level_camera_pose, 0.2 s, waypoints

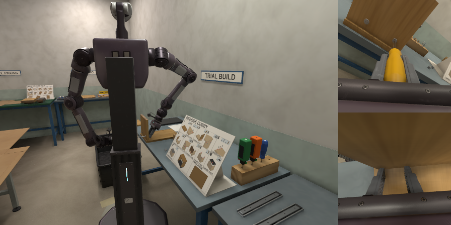R -160 513 1297, -49 84 -21, -39 0 92, 36. L -302 516 1235, 92 3 38, 34 -50 -79, 27. Base. Camera 556, 0 24 97, 100 0 0
R460628574451584479461500592036 L424629559592503538534450421027 B500500500

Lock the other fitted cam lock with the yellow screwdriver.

R458628573450584479461500592036 L427629560592503538535450421000
